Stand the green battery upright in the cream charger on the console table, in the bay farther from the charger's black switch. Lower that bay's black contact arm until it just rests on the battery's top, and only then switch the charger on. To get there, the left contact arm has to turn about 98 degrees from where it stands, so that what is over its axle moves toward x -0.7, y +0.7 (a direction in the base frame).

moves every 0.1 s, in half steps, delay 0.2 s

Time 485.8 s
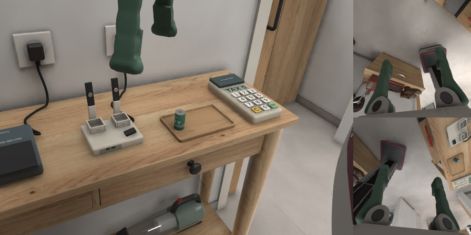C533 R493531331500600500527500596100e534438353 L389590234500600500527500596100e449532222

hold
R498500501
R492502508500502504500
R481508522500504509500
R469514538500506515500
R461520555502510519500
R457526570503514523500
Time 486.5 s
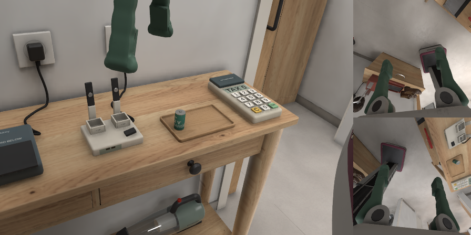C533 R491532333497600500528501596100e535440355 L389590234500600500527500596100e449532222

R457534585505518526500
R462542600506522528500
R472552615508528527500
R490564625511534526500
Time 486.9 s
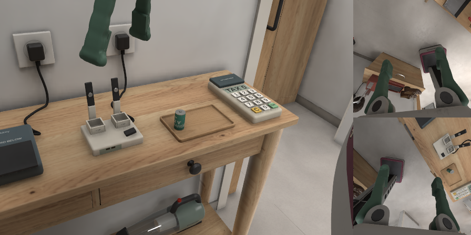C533 R482537348480598502537505593100e540451364 L389590234500600500527500596100e449532222

R511576629512538521500
R534586625514538516500
R556594615513538510500
R573598601513538505500
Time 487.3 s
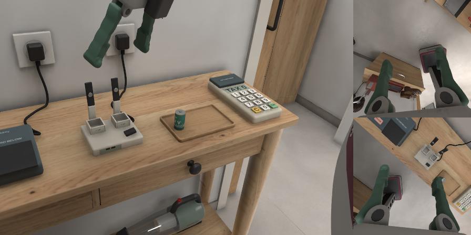C533 R479551374464592514557509582100e550472371 L389590234500600500527500596100e449532222

R586596584511536500500
R590590565509532496500
R584580546508528494500
R575566530508522494500
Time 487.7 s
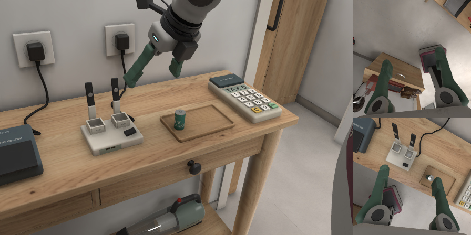C533 R493573397467589531577507564100e562493371 L389590234500600500527500596100e449532222

R556546517505514496500
R535526509503508497500
R514510502501504497500
R503502501
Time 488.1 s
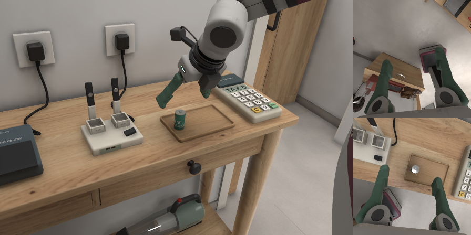C533 R509587404475588540586501551100e569504367 L389590234500600500527500596100e449532222

hold
hold
R497508503500500500460
R495518509500500500460
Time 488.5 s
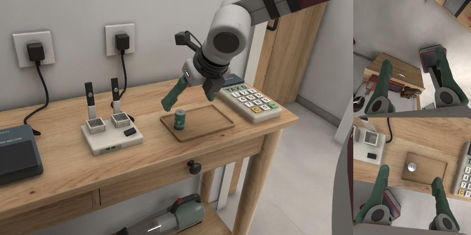C533 R511589405477588541587500549100e569505366 L389590234500600500527500596100e449532222

R492532517500500500460
R487544521
R487546521
R489542520502500499460
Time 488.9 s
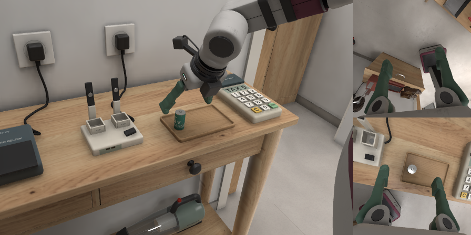C533 R510593407477588540587500549100e568511365 L389590234500600500527500596100e449532222

R492534517502500499460
R493522510500500500467
R497510503
hold
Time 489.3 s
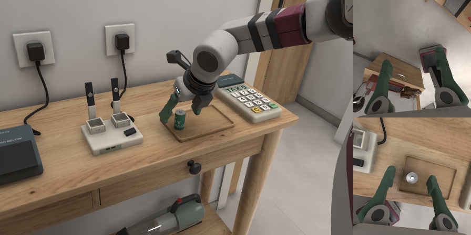C533 R507602411477588541587500550071e564523362 L389590234500600500527500596100e449532222

hold
R500500500502500499460
R500500500500500500460
R500500500500500500460
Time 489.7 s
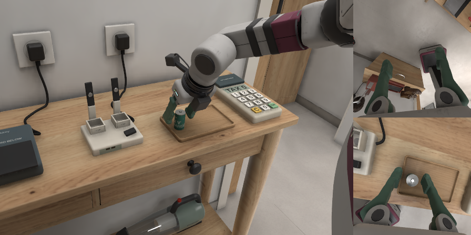C533 R507604412477589540587500550046e563524361 L389590234500600500527500596100e449532222

R500498500500500500465
hold
hold
R502500499
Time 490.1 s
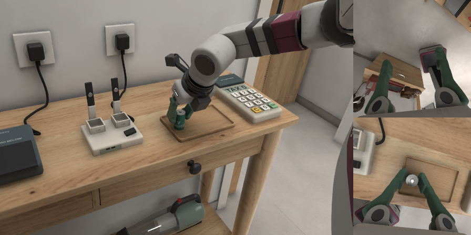C533 R507604412477588541587500550025e563524361 L389590234500600500527500596100e449532222

hold
hold
hold
R500486500
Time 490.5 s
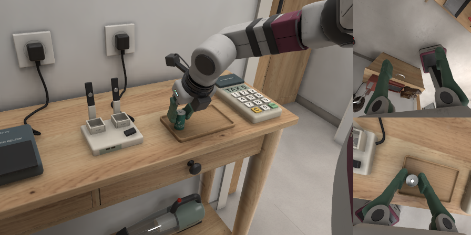C533 R507604412477588541587500550024e563524361 L389590234500600500527500596100e449532222

R497470499
R488448497
R473432493
R444438483500500500500
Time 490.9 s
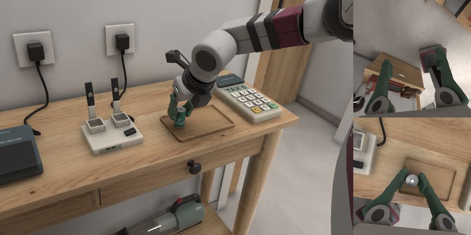C533 R507601412477588541587500550023e564522362 L389590234500600500527500596100e449532222

R418458478
R401478474
R396494474
R396498474
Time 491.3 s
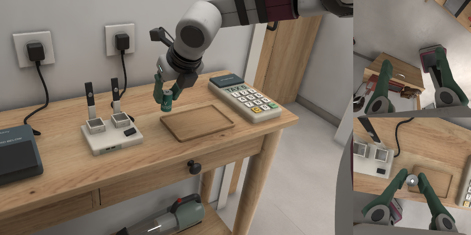C533 R496588409477588541587500549023e560516367 L389590234500600500527500596100e449532222

R399498475
R405500479
R416502483
R438504488
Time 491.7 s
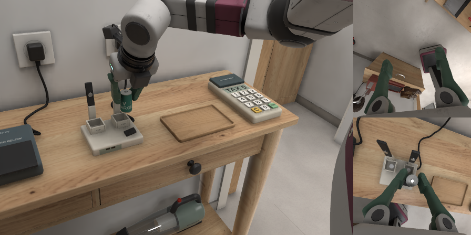C533 R473588403477589541587500549023e543528365 L389590234500600500527500596100e449532222

R464506494
R486510498
R497512499
R500508500 L502498499
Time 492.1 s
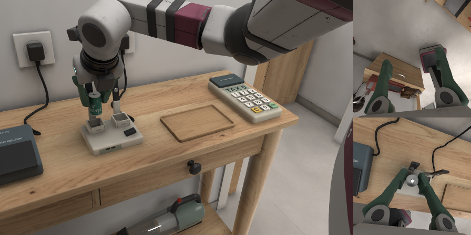C533 R459589400477589541587500549023e529534361 L389590234500600500527500596100e449532222

R500504500
hold
hold
hold
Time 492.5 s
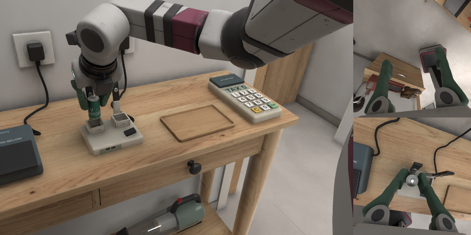C533 R458591400477588541587500549023e528535361 L389590234500600500527500596100e449532222

hold
R501510497
R503520497
R501522497
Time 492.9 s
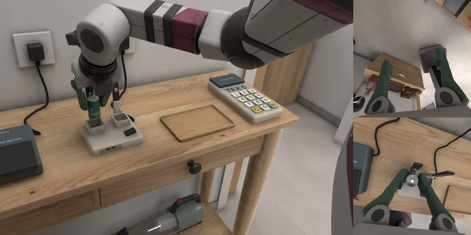C533 R458591400477588541587500549023e528535361 L389590234500600500527500596100e449532222

R502518499
R500520500
R502524499500502500500
R499518498
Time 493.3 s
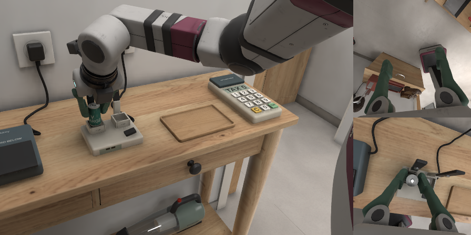C533 R458596400477588541587500550023e528537359 L389590234500600500527500596100e449532222

R500510500 L500500500
R500504500
hold
hold
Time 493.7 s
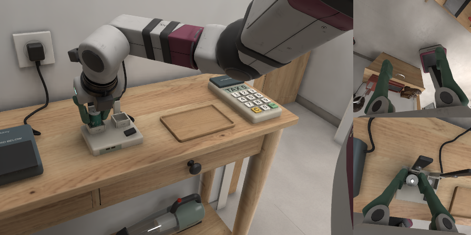C533 R458599400477588541587500549023e527538358 L389590234500600500527500596100e449532222

R500502500500500500515
hold
hold
hold
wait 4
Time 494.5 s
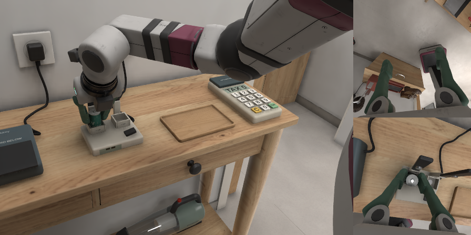C533 R458599400477588541587500549024e527538357 L389590234500600500527500596100e449532222

hold
hold
R502492499
R501480497
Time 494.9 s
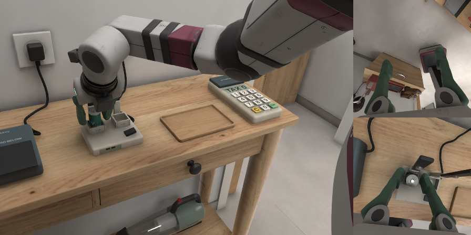C533 R458600400477588541587500549038e527538357 L389590234500600500527500596100e449532222

R502458495500500500462
R504432494
R500416500
R494414511
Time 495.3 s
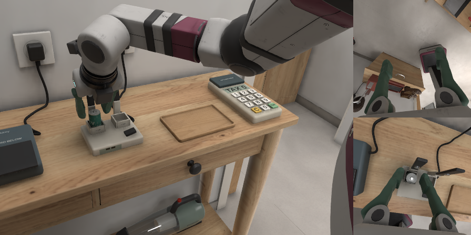C533 R459593399477588541587500549038e528537359 L389590234500600500527500596100e449532222

R483434530
R473466547
R470494551
R477512541
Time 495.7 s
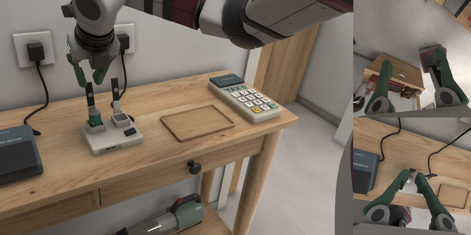C533 R456577403477588541587500549012e528529365 L389590234500600500527500596100e449532222

R487524525
R494530511
R500524500
R505508487
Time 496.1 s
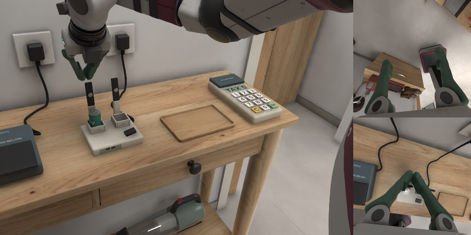C533 R452580411477589541587500549000e520527365 L389590234500600500527500596100e449532222

R514498476
R519496470
R521500464
R519506465
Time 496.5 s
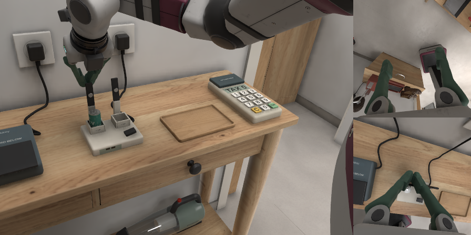C533 R454582408477588541587500549000e522529364 L389590234500600500527500596100e449532222

R518514468
R515520469
R513522475
R510522483
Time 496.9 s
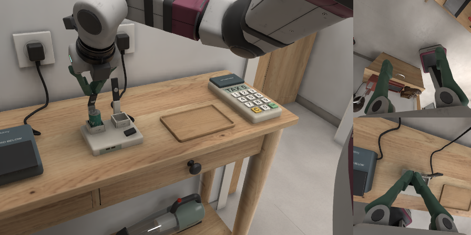C533 R458584400477588541587500549000e528531363 L389590234500600500527500596100e449532222

R508520488
R505518491
R502514495
R501510497
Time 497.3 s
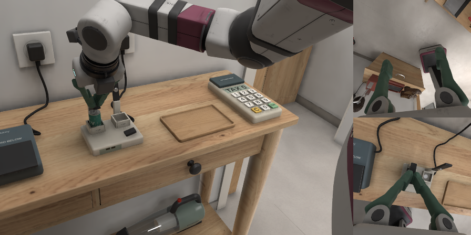C533 R460589397477588541587500549000e531534361 L389590234500600500527500596100e449532222

R501508497
hold
hold
hold
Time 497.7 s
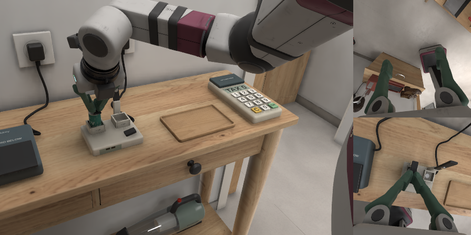C533 R460591396477588541587500549000e531536360 L389590234500600500527500596100e449532222

R511494500
R523488498
R545492502
R565502508
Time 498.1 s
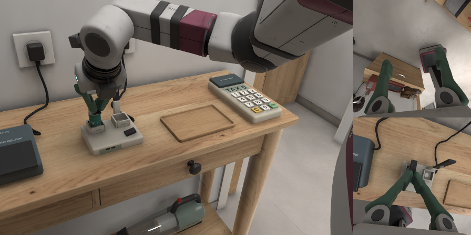C533 R462590396477588541587500549000e532536360 L389590234500600500527500596100e449532222

R576516514
R574528518
R550538513
R526544508
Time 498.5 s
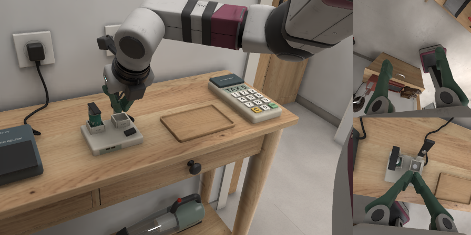C533 R476592398477588541587500549000e544531363 L389590234500600500527500596100e449532222

R510544502
R502536499
R499526498
R502518499
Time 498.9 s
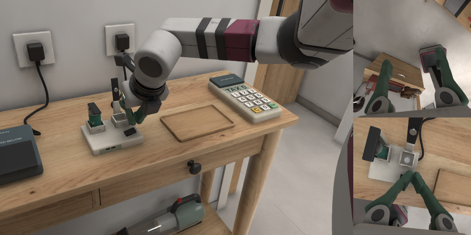C533 R481601400477588541587500549000e549533360 L389590234500600500527500596100e449532222

R502514499
R502516499
R499514498
R499512498
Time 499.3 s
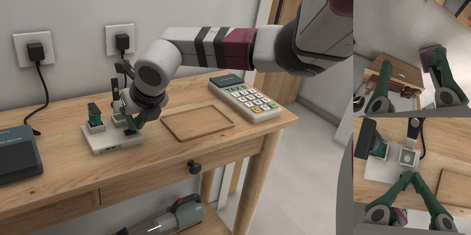C533 R482604400477588542587500549000e548536359 L389590234500600500527500596100e449532222

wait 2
R499502498
R499488498497500499540
R501460493500500500540
R507434486500500500540
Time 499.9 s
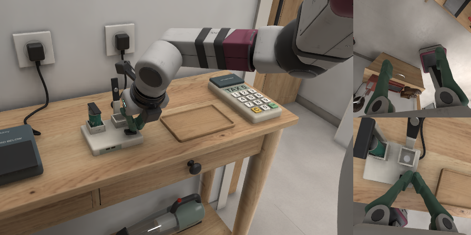C533 R482604400477588541587500549000e548536359 L389590234500600500527500596100e449532222

R515422474500500500540
R521420464500500500540
R520426462500500500540
R518438466499500498540 L500500500
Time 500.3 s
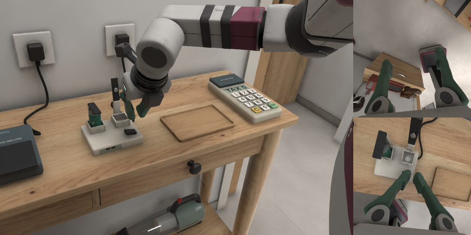C533 R483592396477588541587500549012e553528363 L389590234500600500527500596100e449532222

R514456476499500498540
R509474485498500501540
R503488492498500501540
R501496497499500498540
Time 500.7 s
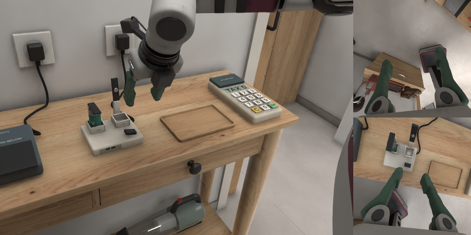C533 R487578390477588541587500549048e557514368 L389590234500600500527500596100e449532222

R500498500500500500534
R498500501500500500500
L500500500
R500500500
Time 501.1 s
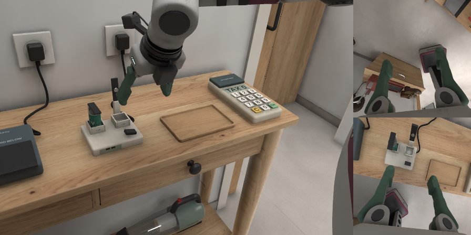C533 R487577389477588541587500549084e558512369 L389590234500600500527500596100e449532222

hold
hold
hold
hold
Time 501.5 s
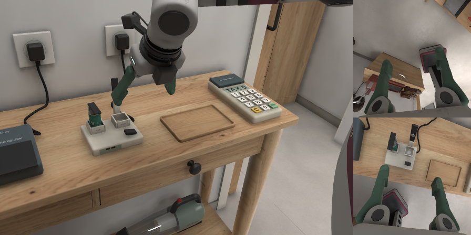C533 R487577389477588541587500549100e558512369 L389590234500600500527500596100e449532222

hold
hold
hold
L500500500
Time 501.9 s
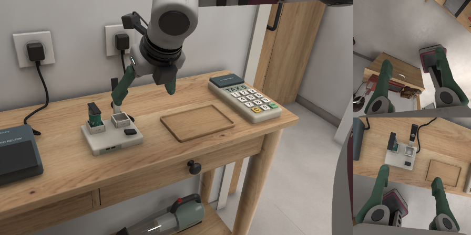C533 R487577389477588541587500549100e558512369 L389590234500600500527500596100e449532222

hold
